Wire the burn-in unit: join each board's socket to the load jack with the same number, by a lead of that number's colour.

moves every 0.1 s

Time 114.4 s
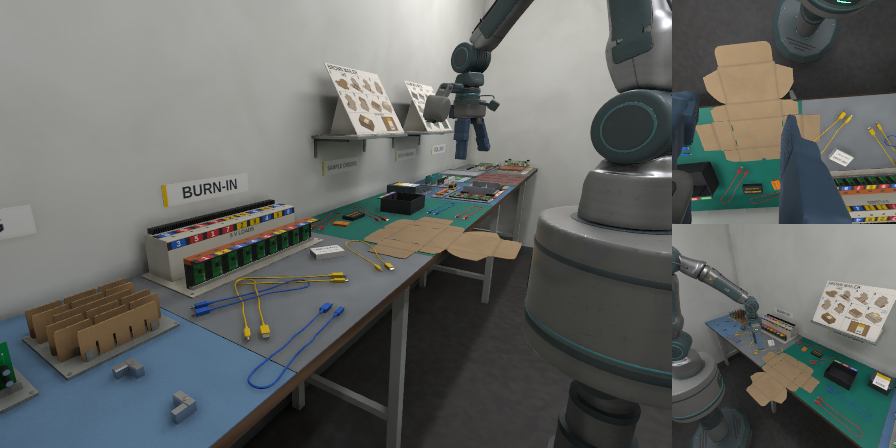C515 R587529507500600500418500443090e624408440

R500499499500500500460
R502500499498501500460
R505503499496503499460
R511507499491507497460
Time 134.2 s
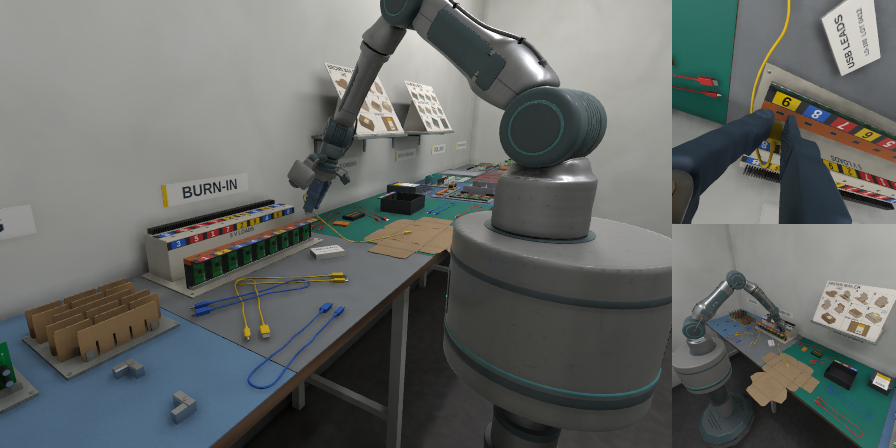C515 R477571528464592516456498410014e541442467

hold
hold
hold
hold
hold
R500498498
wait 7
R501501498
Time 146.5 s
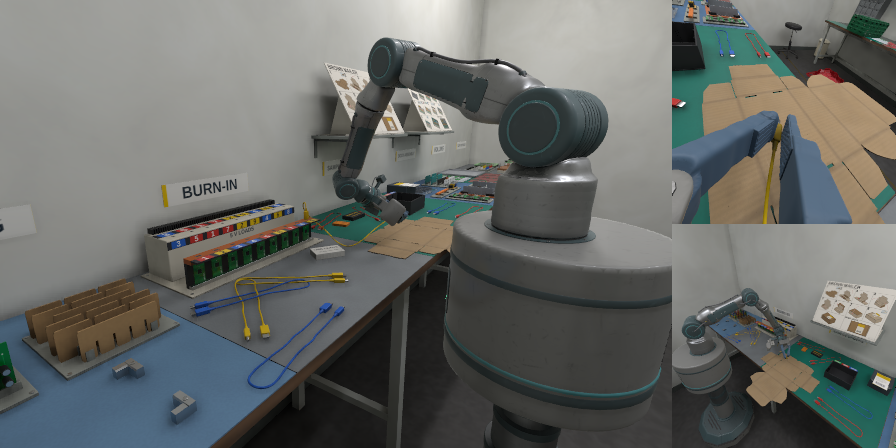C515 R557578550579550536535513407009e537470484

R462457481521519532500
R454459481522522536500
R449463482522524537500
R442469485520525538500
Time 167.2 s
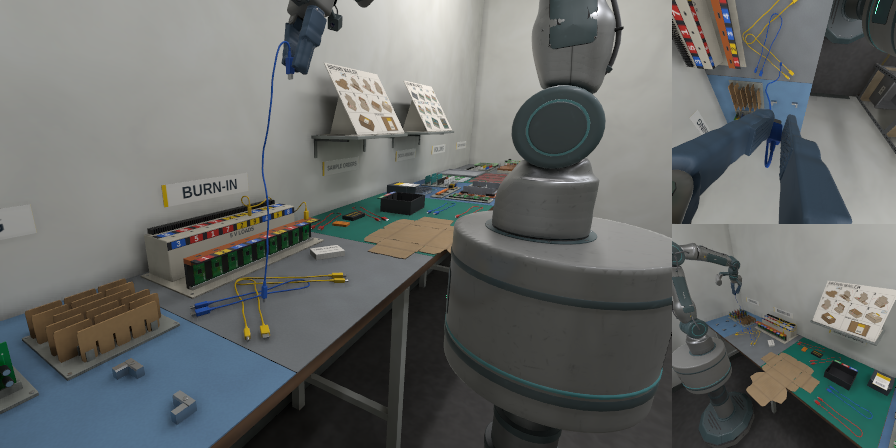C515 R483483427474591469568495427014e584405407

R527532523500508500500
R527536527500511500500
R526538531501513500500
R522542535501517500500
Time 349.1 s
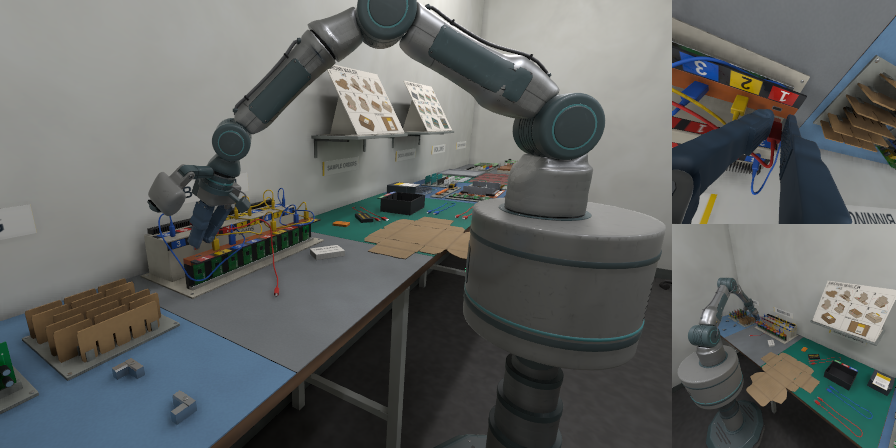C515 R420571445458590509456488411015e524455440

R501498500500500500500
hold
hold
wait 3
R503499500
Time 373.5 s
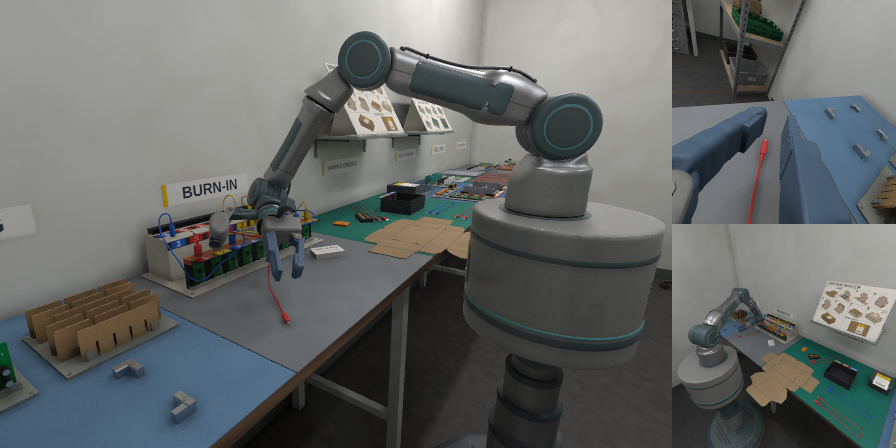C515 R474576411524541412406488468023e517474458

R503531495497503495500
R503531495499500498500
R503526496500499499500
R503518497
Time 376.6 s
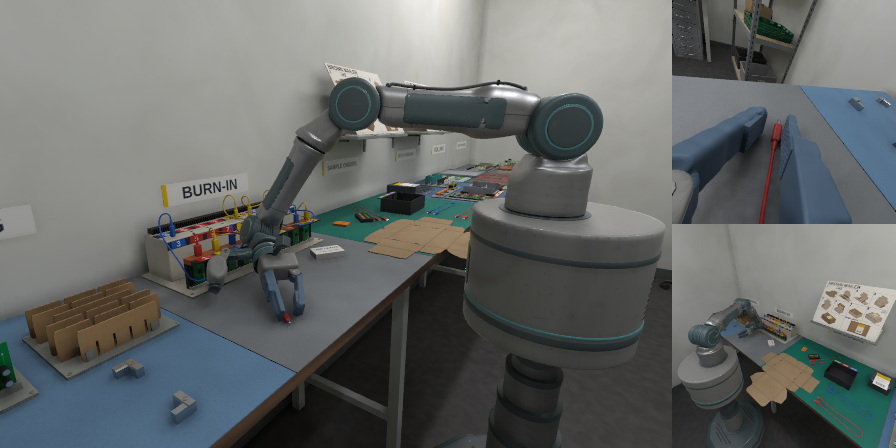C515 R475594408534539414409491460023e512495456

R502499500500500500500
hold
hold
hold
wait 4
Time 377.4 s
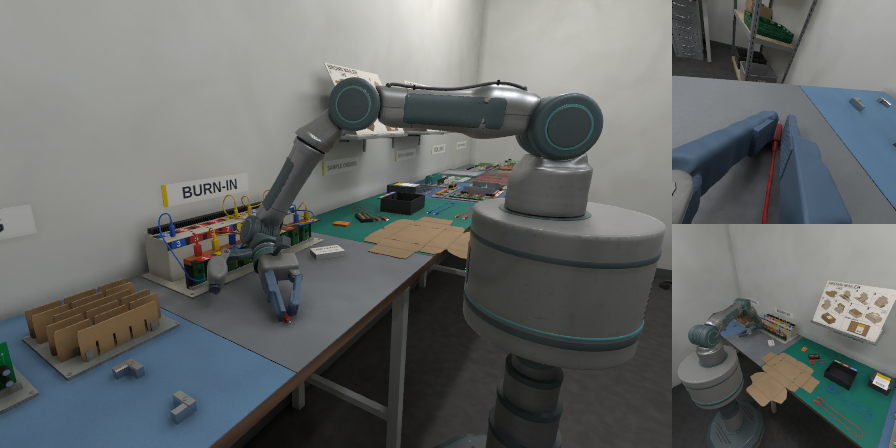C515 R475595408534539414409491460009e512495456

R501495500
R501490500500500501500
R499482501502499503500
R497474501504497506500
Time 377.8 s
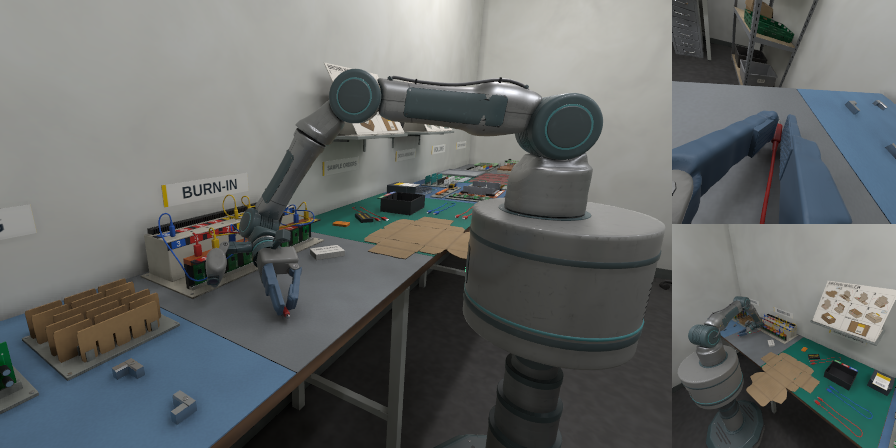C515 R474590408534541415410489459009e512491455

R492464503508493514500
R486456505512489522500
R477450508517485530500
R469451511520482535500
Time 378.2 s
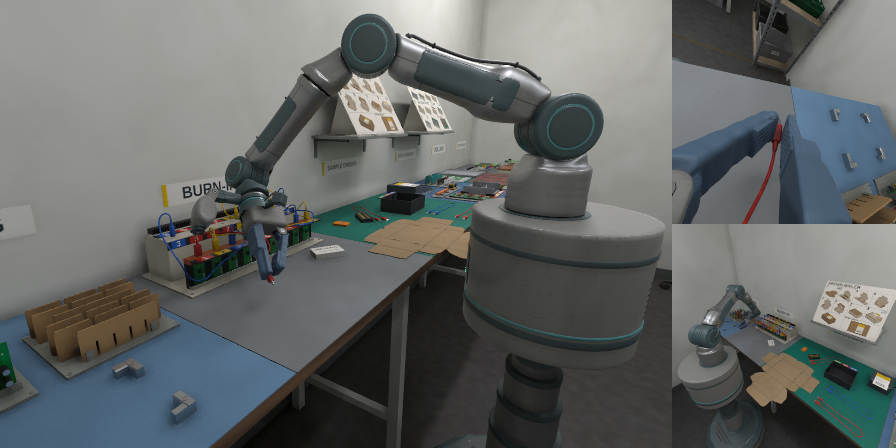C515 R466572410527567431426469440009e518468450

R459456516522480538500
R451463522522480538500
R443469527521480536500
R438474529521481534500
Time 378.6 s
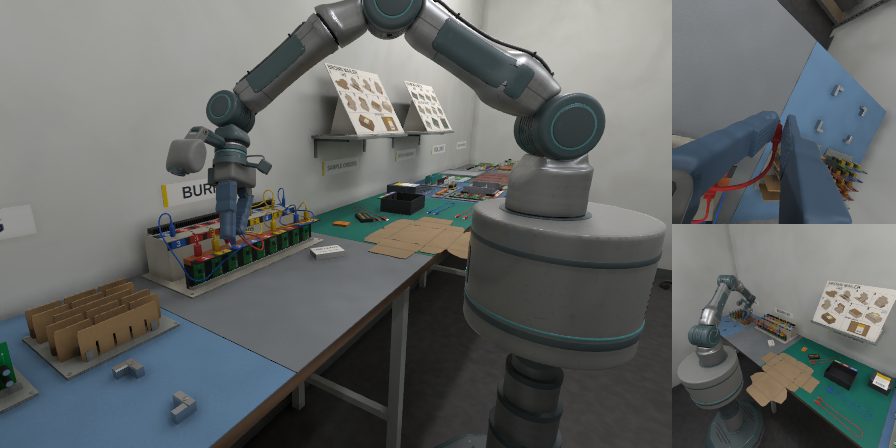C515 R445557419500592461468463413009e527450444

R436478532521483532500
R437480535521484530500
R441482539520486526500
R448486544518489522500
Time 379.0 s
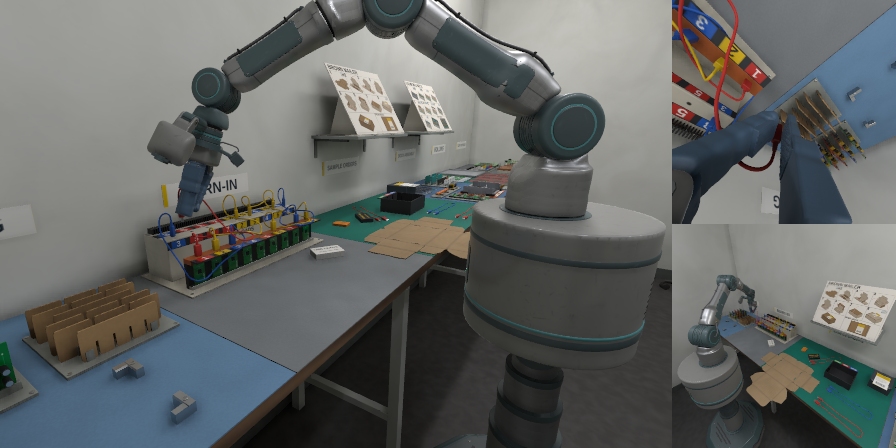C515 R418549434468593484501484401009e527450443

R463491550514494517500
R480495555511498511500
R500499558507503505500
R516503559504506500500
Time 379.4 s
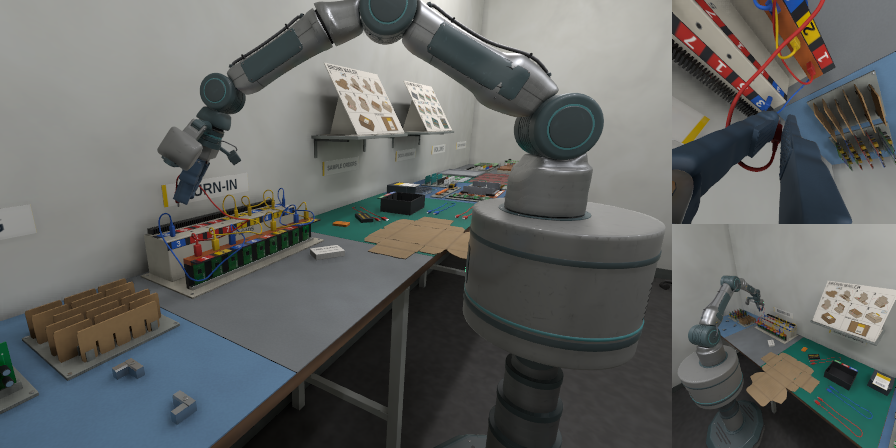C515 R412548457456590496504498400009e527451449

R523507556501508497500
R523511550500508496500
R515517539500506496500
R506521528500504497500
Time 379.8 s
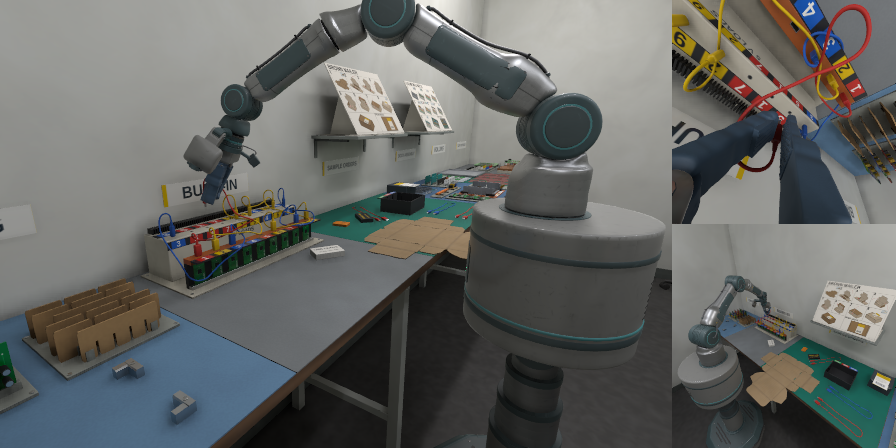C515 R418554476460592500494498400009e528451458

R498523518500503499500
R494521512
R495516507
R497511504
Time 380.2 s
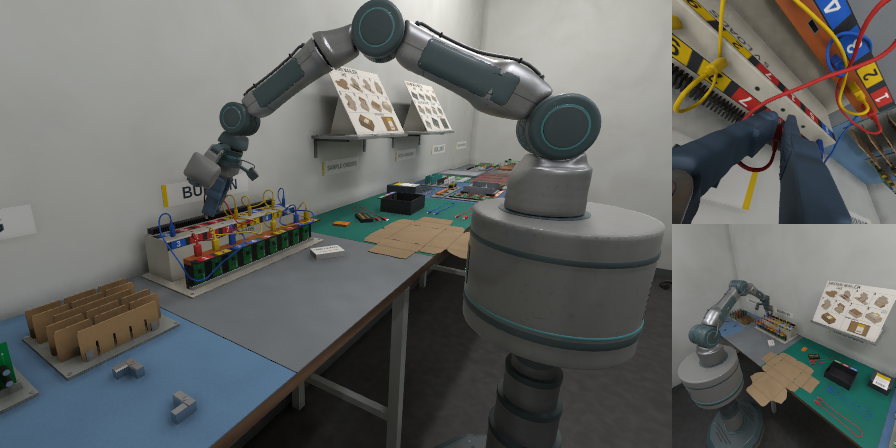C515 R416562481461592501492498400009e524459461

R500506501
R501503500
R501500500
hold
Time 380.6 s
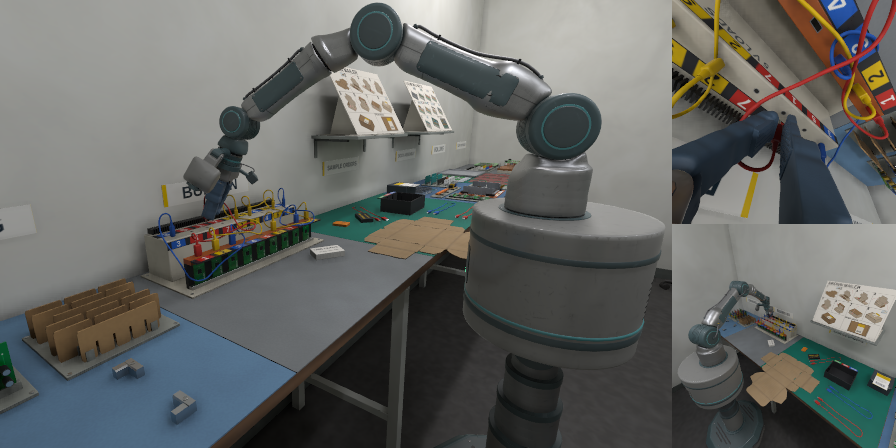C515 R415564481461592501492498400009e524460461

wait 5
R503499500
R504500498
R505501497
R505502497
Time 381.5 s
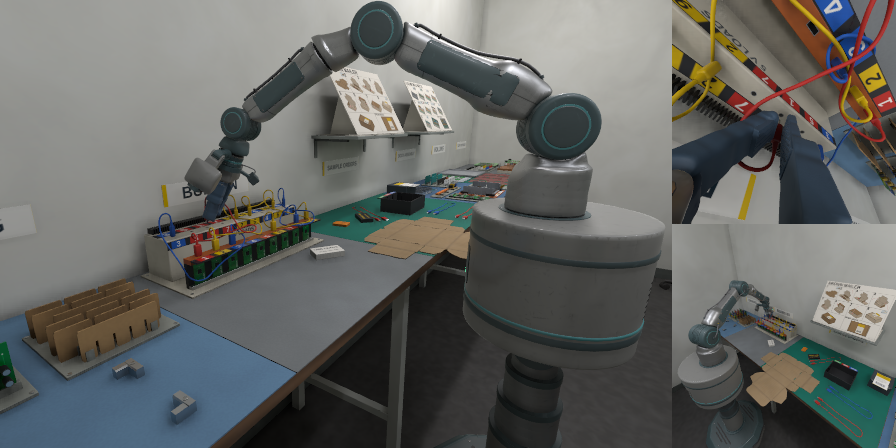C515 R416565480461592501492498400009e524460461

R504503499
R503504500
R500504500
R498503501
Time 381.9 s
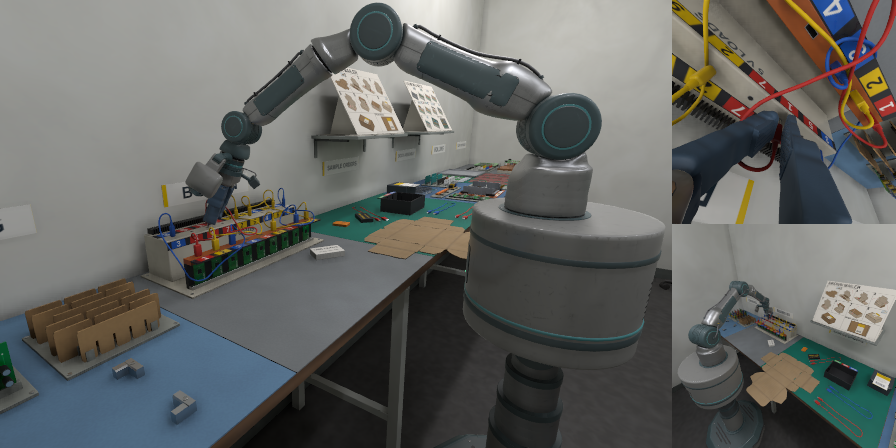C515 R416567480461592501492498400009e523460461

R499503501
R501503500
R503504500
R503506500
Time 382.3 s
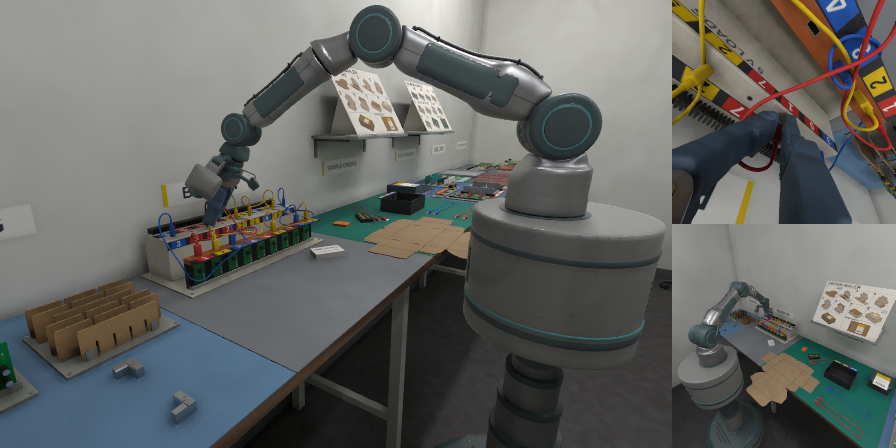C515 R416568480460592501492498400009e523461461

R502507500
R502507500
R502509500
R502510500
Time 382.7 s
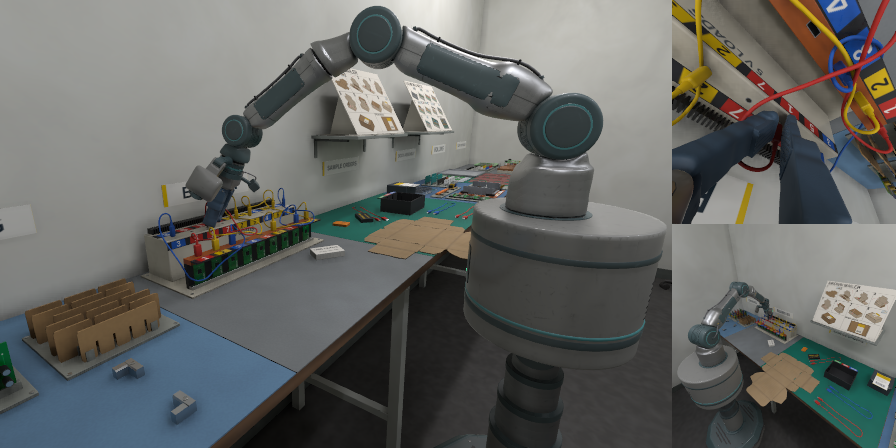C515 R416569480459591501492498400009e523462461

R502512500
R502513500
R503511500499500495500
R504511500499500489500
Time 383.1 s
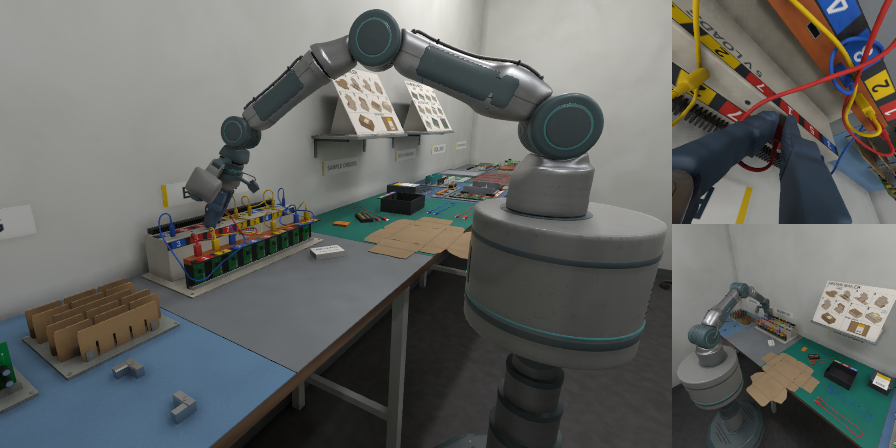C515 R416570480462593501492498400009e522464461

R505511500499500484500
R506511500498500482500
R506512500498500486500
R505512500
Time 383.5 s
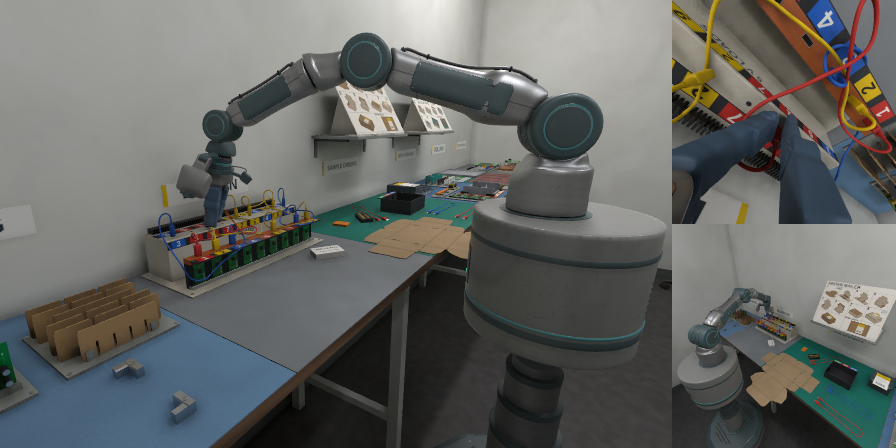C515 R417570480480598499492498400009e518474462

hold
R504512500500500497500
hold
hold
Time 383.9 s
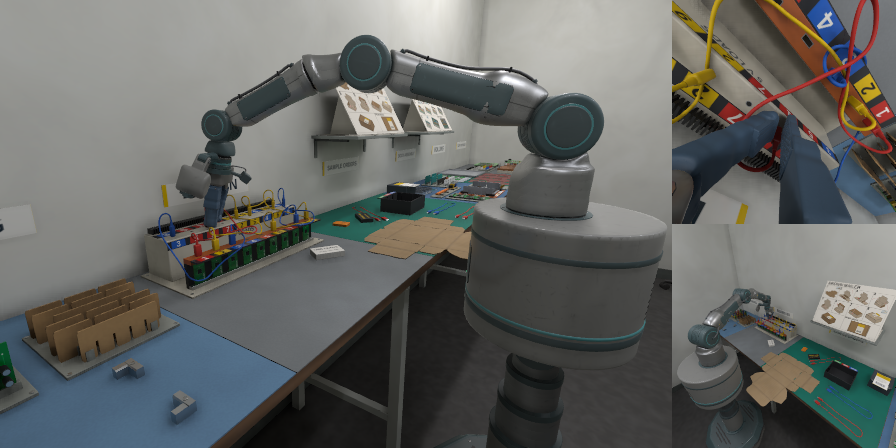C515 R417570480480598500492498400009e517475462

hold
R503508500
R503505500500500497511
R503504500
hold
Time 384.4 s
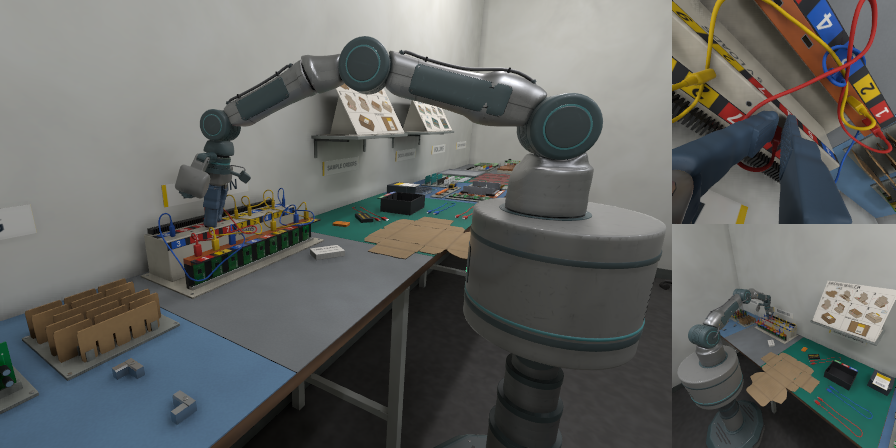C515 R417570480482598499492498400015e517475461

hold
R502498501500500500500
R502496501
R502493501
hold
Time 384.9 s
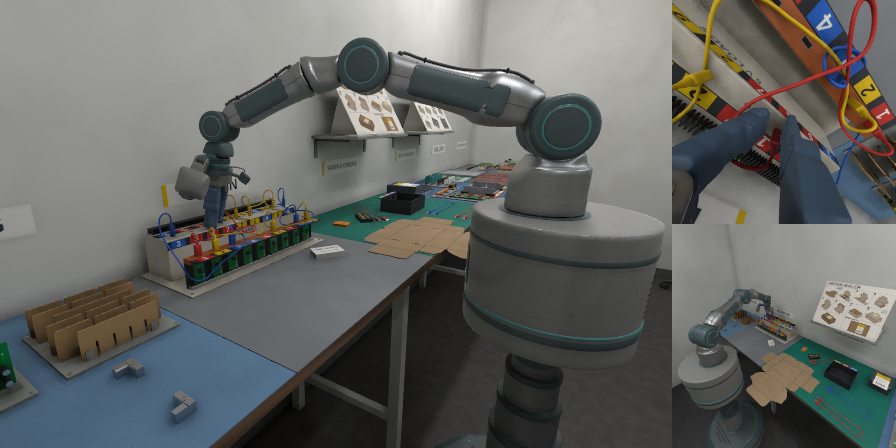C515 R417570480483598499492498400020e517475461

hold
hold
R502496500
R503494500
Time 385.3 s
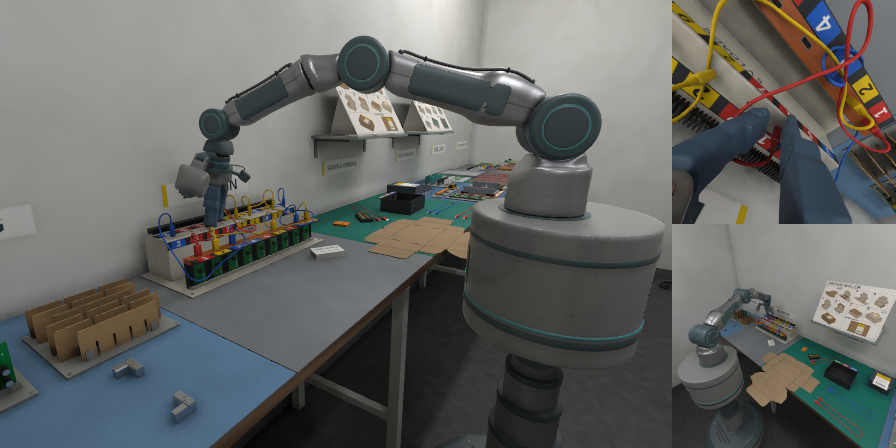C515 R417569480483598499492498400020e517475461

R507490499
R511486499499500500500
R519481500497500500500
R527477503495500500500
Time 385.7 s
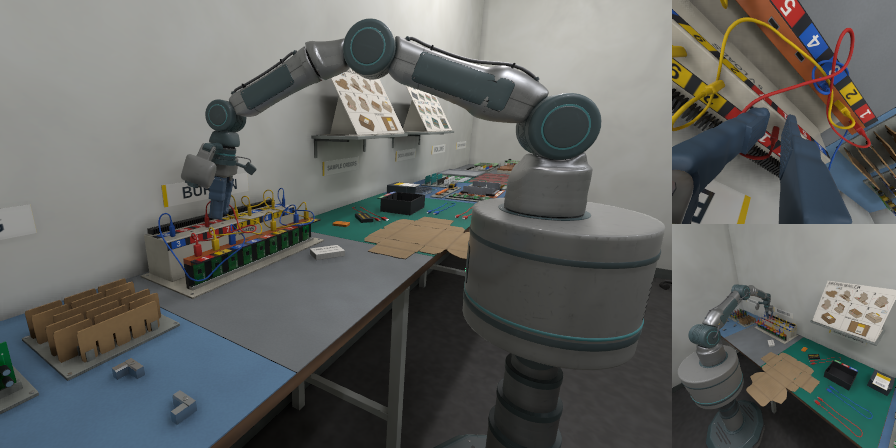C515 R423563480482598497492495400020e520467462

R539477507491500500500
R549479511488501501503
R558482516485503502500
R562483518483505504504
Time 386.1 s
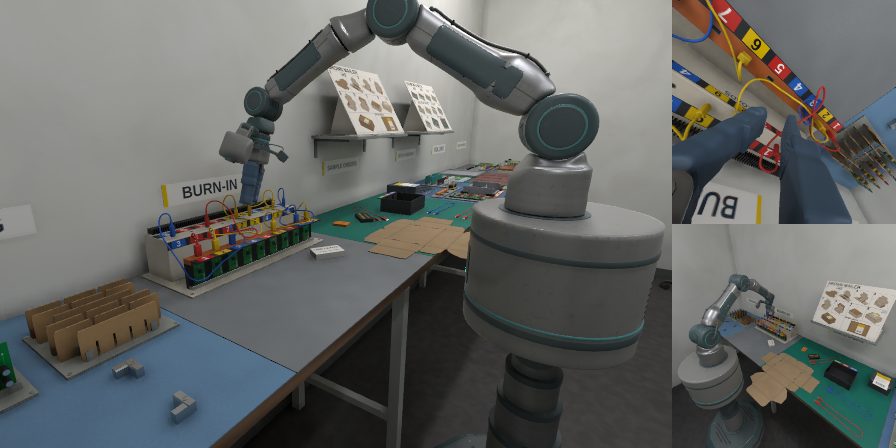C515 R443555485479596480490477403024e533448468

R565485520483507506500
R565486520485510508500
R565486521488512509500
R564486522491514509500
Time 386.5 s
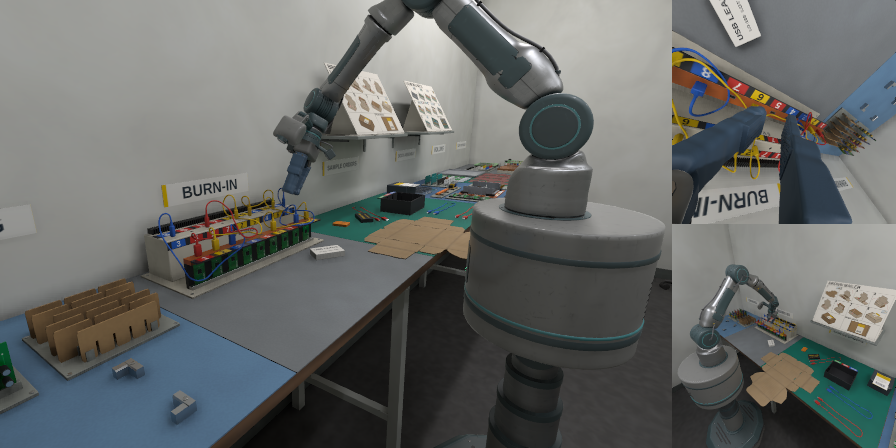C515 R470549494463586466480457412024e552433477

R563488524494516509500
R561490526496518509503
R556494532499519509500
R549498540502520508500
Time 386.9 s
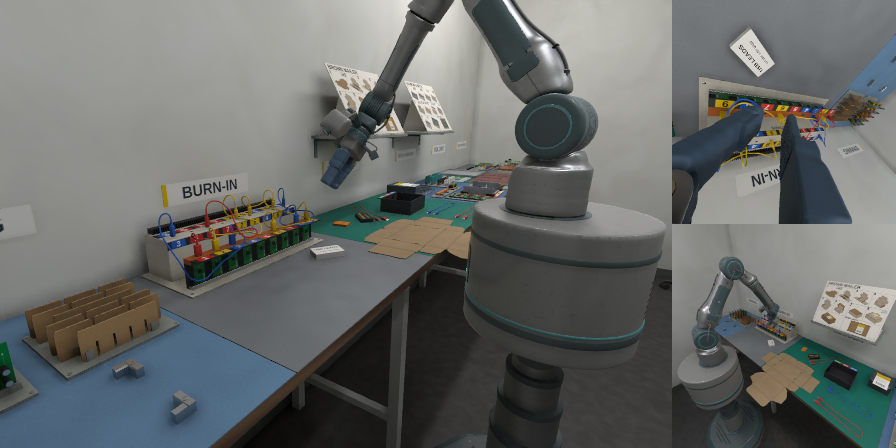C515 R494546507443578475464449422027e571422480

R542504549505520507500
R537509556507520505500
R533513560509520503500
R531515562511519502500
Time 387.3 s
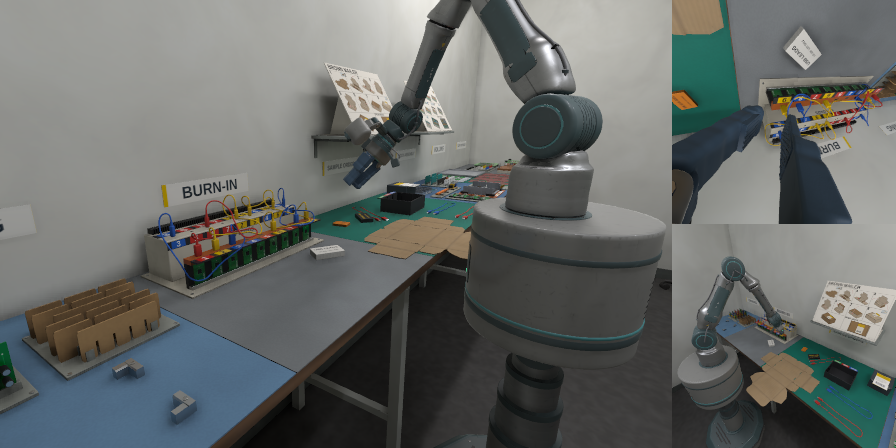C515 R509550531433574501446453430027e581422487

R531516563512518500500
R532515565512517498500
R532514565512516496500
R531514564512515495500
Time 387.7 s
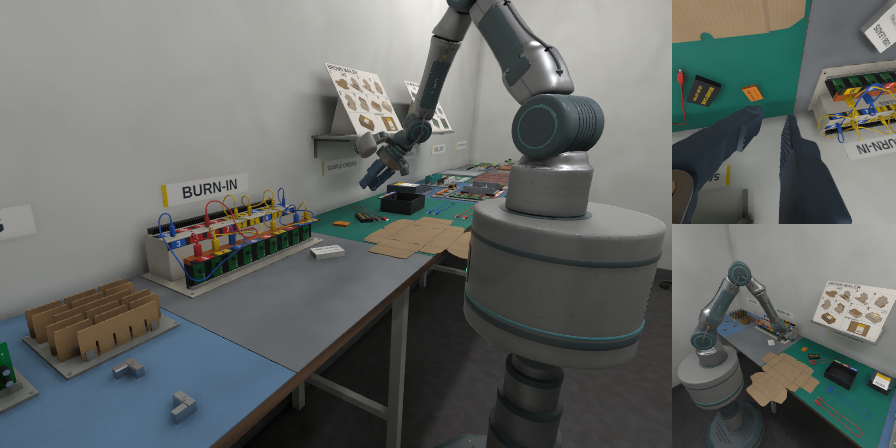C515 R523557559439574529430466438027e584426496

R531514564512515494500
R531515563511514494500
R532515563510513493500
R531515561509513492500
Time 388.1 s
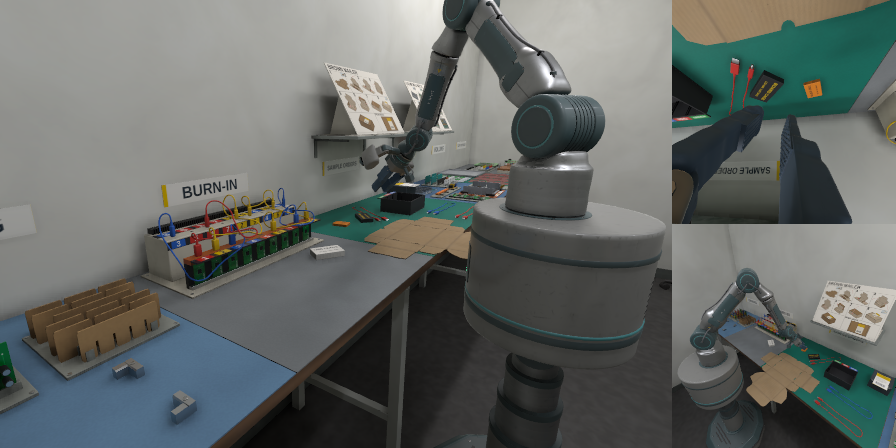C515 R536564586453573550416481449027e585434506

R527517554507511493500
R522521546505509494500
R514526534503507496500
R508530523501504497500
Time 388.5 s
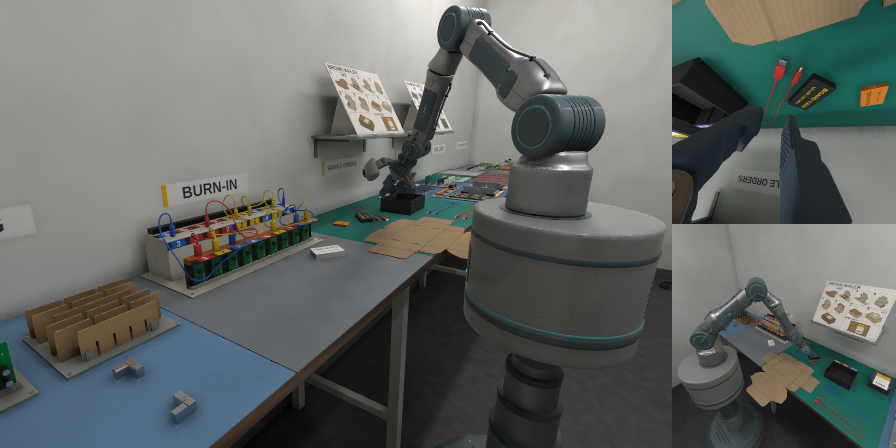C515 R545574603465574558410490459027e585445516

R502533513499502498500
R499534506498501498500
R498531502
R498525501499500499500
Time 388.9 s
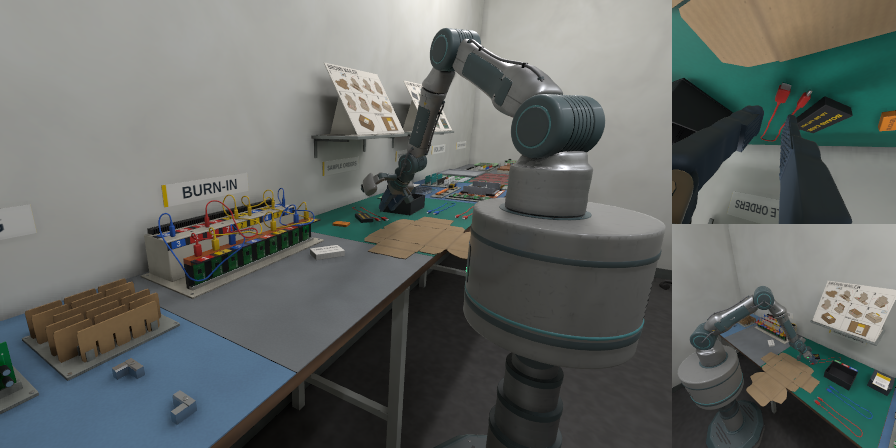C515 R545588606468576557409491460027e583456523

R499516500
R499509499
hold
R500500499
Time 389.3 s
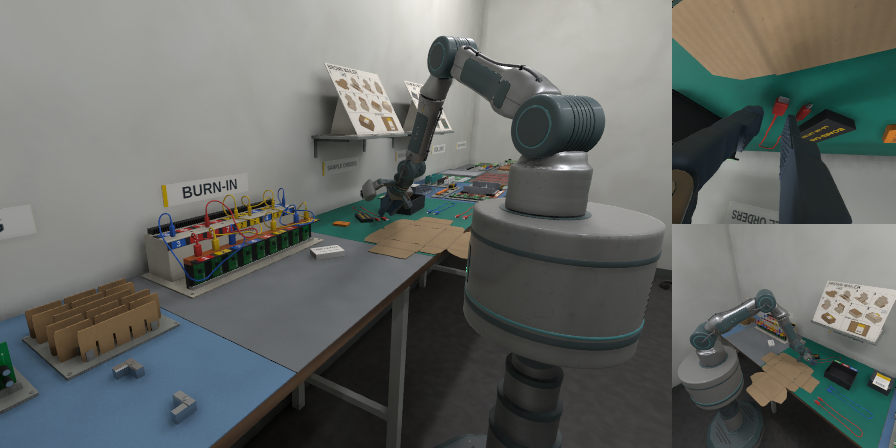C515 R544592606468576556409491460027e582460525

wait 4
R500498498
hold
R499498498
hold
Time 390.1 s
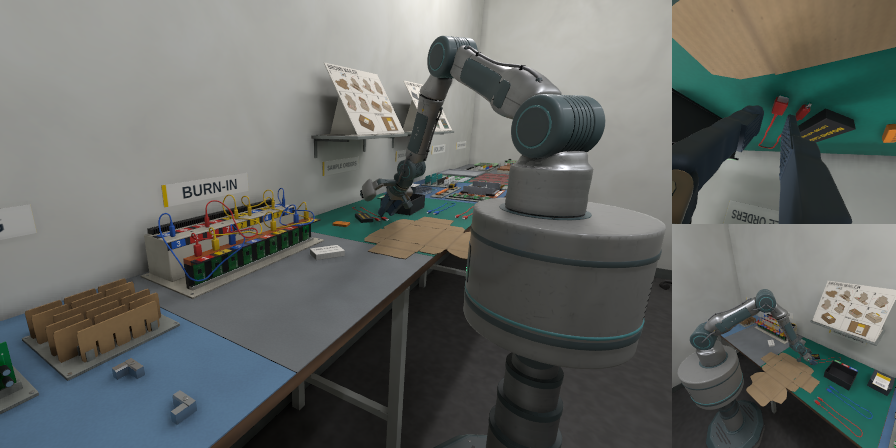C515 R544592606468576556409491460027e582460525

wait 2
R500499499
R500501500500499500500
R499503501
R500504500500499500500
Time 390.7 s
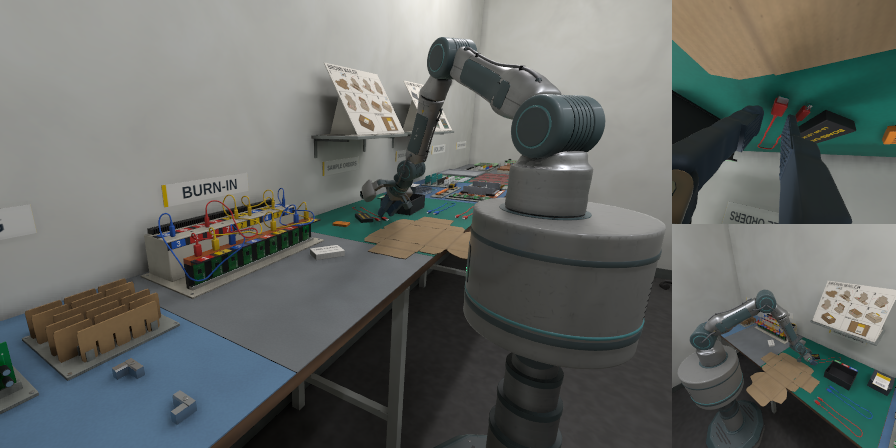C515 R544593607467576556409491459027e582461526

R500505499
R500505499
R500504499
R500504498
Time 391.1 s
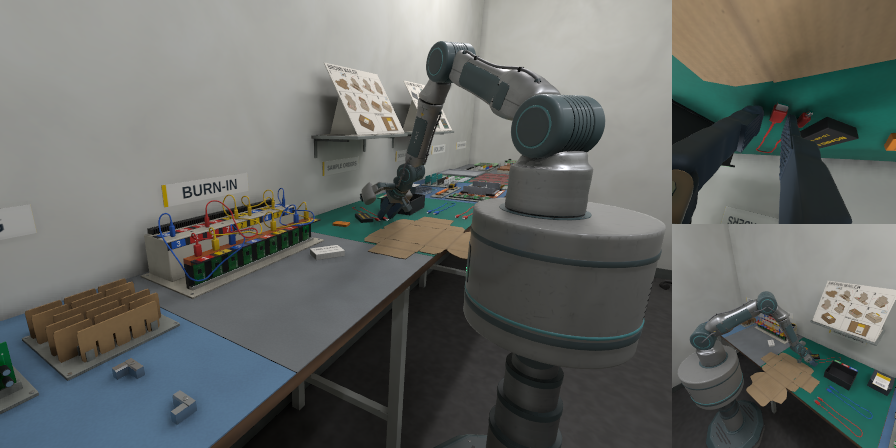C515 R544596607467576556409491459027e581463527

R500504498
R500498499
hold
hold
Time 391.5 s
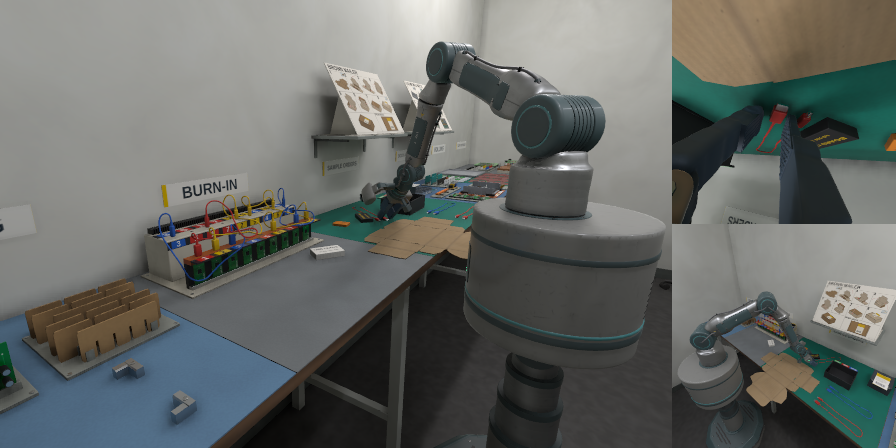C515 R544596607467576556409491459027e581464527

hold
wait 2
R502499499
R502499499500500500473
R502499499
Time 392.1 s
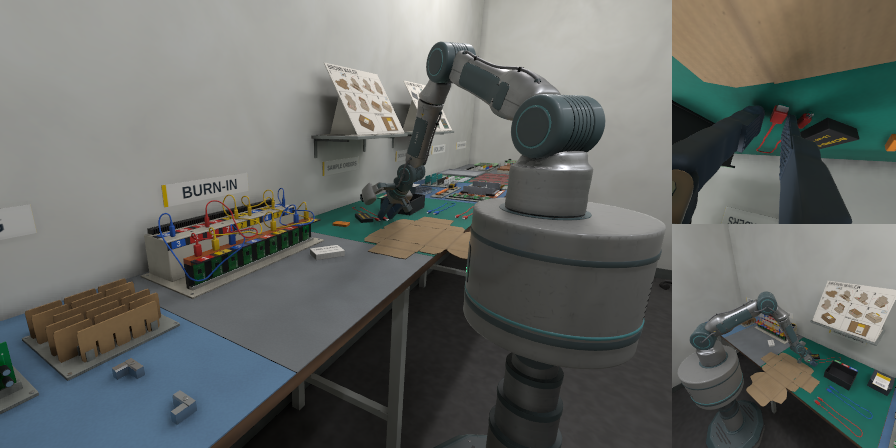C515 R544596607467576556409491459019e582464527

hold
hold
hold
hold
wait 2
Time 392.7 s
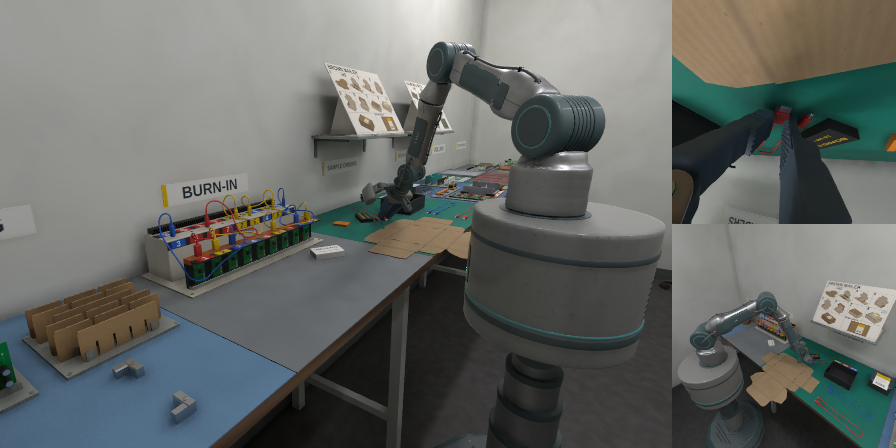C515 R544596607467576556409491459014e582463527

R500495499
R500490499
R500480499501499501500
R500470499502498502500
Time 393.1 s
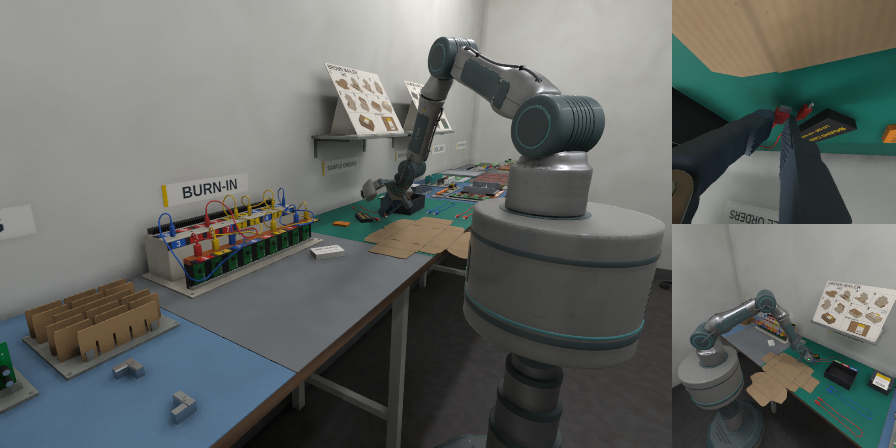C515 R544591607466576556410491458014e582461526

R499456500503497504500
R497445501505496506500
R496435501507494509500
R496429502508491511500
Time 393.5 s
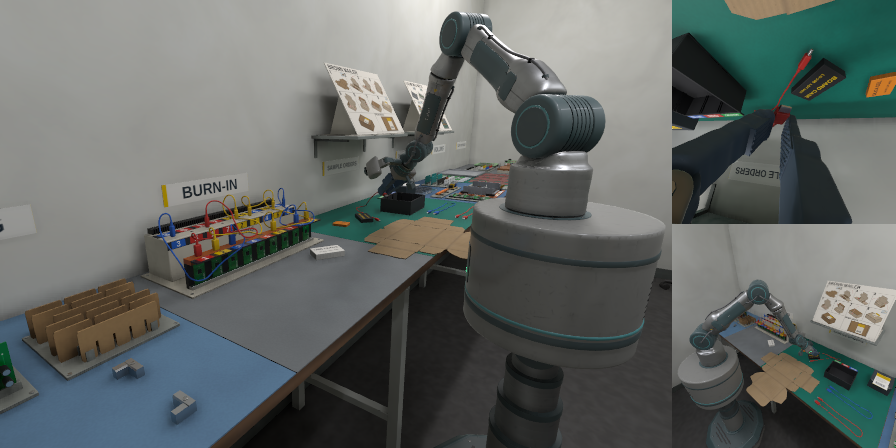C515 R543567608455567559414486450014e588447519

R496426502508489512500
R495426501508489512500
R495425501508488511500
R496425501507487510500
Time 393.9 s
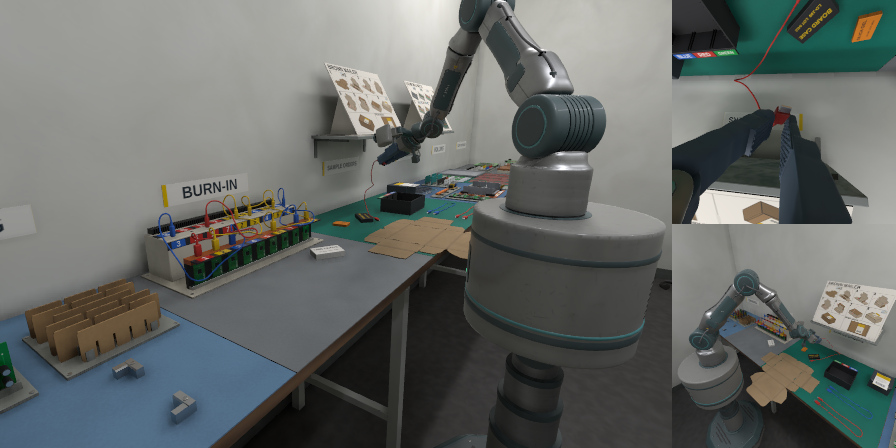C515 R541536608435552556427479435014e596434510

R496425501506485508500
R496425500506485506500
R497425499507485503500
R498426498507485501500
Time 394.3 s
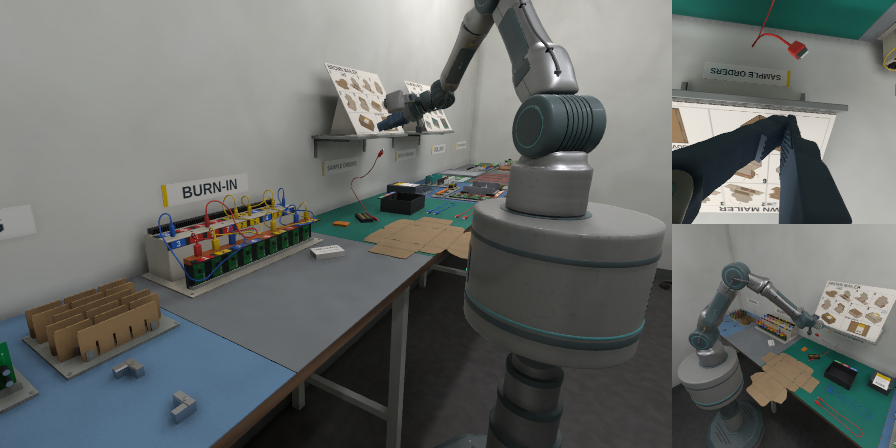C515 R540505608421542544444481419000e603426502

R499429499507486498500
R500455499504492497500
R500483498
R499499499
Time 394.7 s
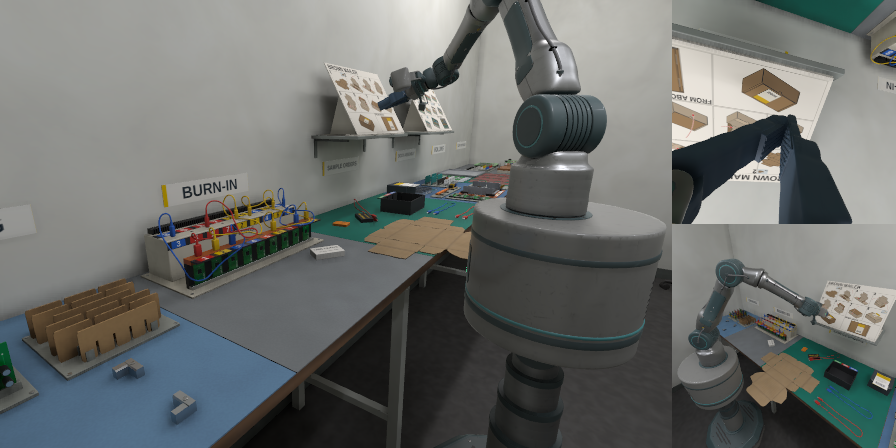C515 R539490608418543538452487413000e605423497

hold
hold
R502503497499501500529
R503510495498502501500
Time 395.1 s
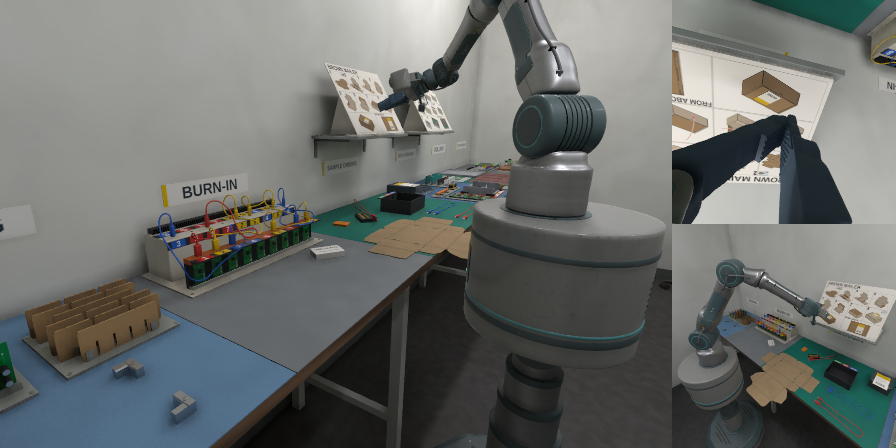C515 R540491608419543539451486414000e605423498

R506521493497504501500
R509532491495506501500
R511544488494508501500
R513554485492510501500
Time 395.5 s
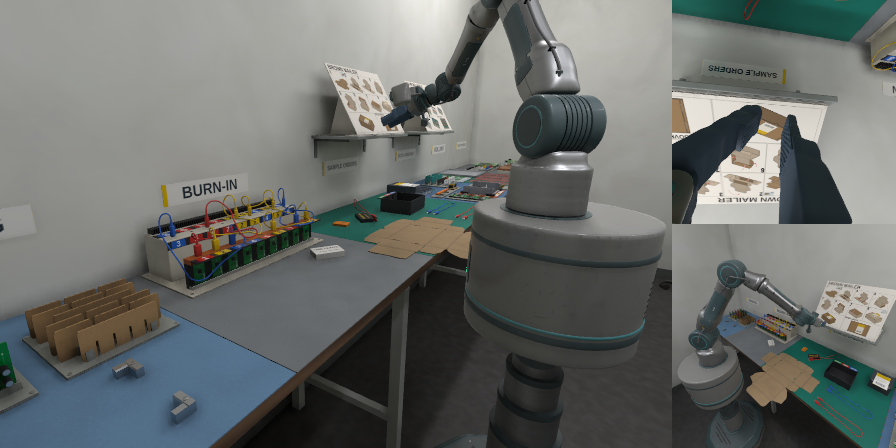C515 R543507605422545543444478420029e605424499

R515560484491511500500
R516561484491511499500
R516562484492511497500
R514562484492510496500
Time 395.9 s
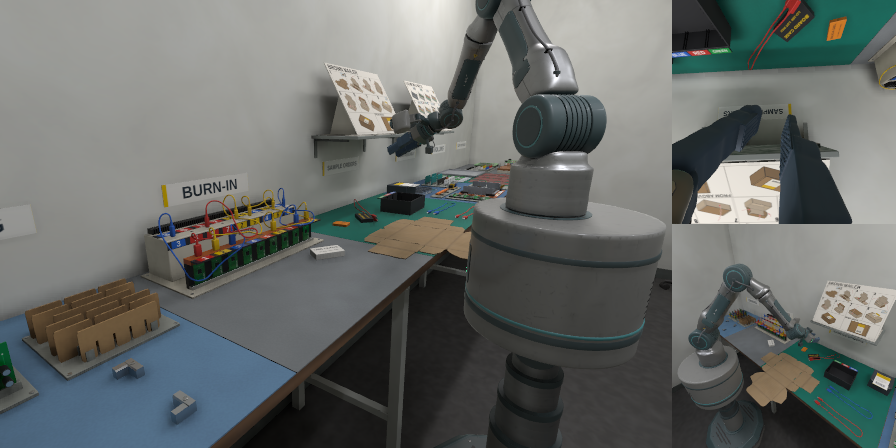C515 R550533599430552549431470434029e604428504

R509561487493510494500
R503560492494510492500
R493558497496510490500
R484556503498509488500
